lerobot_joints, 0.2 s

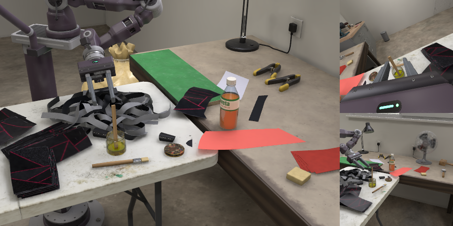R joints -15 89 -43 144 17 -76 -105, 428 -294 165, 54 -71 -46, -82 -56 -10, 44. Camera 1018 -1301 742, -31 82 -48, 94 35 0
{"j1.pos": -14.7, "j2.pos": 89.5, "j3.pos": -43.3, "j4.pos": 144.5, "j5.pos": 17.1, "j6.pos": -75.6, "j7.pos": -104.9, "grip.pos": 40}

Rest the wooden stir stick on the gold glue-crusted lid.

{"j1.pos": -14.0, "j2.pos": 95.7, "j3.pos": -43.6, "j4.pos": 143.8, "j5.pos": 18.6, "j6.pos": -84.2, "j7.pos": -107.4, "grip.pos": 40}
